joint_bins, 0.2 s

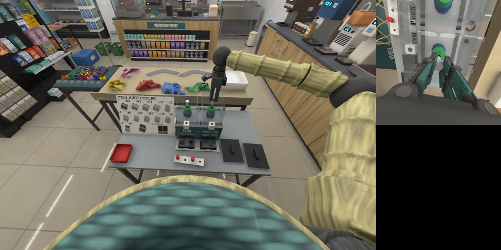R joints 96 42 88 103 -85 -91 -16, 745 -140 342, 0 0 -100, 97 -22 0, 15. Torso joints 695. Base. Head 1 50. Camera 127 1 819, 64 2 -77, 3 -100 0

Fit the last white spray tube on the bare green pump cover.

127 128 126 128 126 130 128 17 128 128 128 128 128 128
